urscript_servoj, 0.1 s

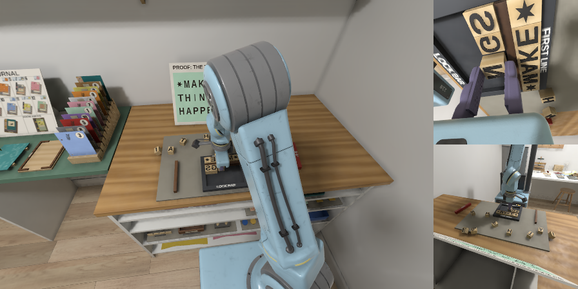R joints -36 26 -27 122 9 42 76, 459 108 60, 0 0 -100, 100 -1 0, 29. Torso joints 432. Camera 20 175 620, 68 -8 -72, -12 -99 0
servoj([-0.6363, 0.4561, -0.4669, 2.1265, 0.1547, 0.7333, 1.3215])
rq_move(153)
set_torso([0.432])

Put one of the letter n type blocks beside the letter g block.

servoj([-0.6260, 0.4809, -0.4509, 2.1283, 0.1834, 0.7027, 1.3166])
rq_move(255)
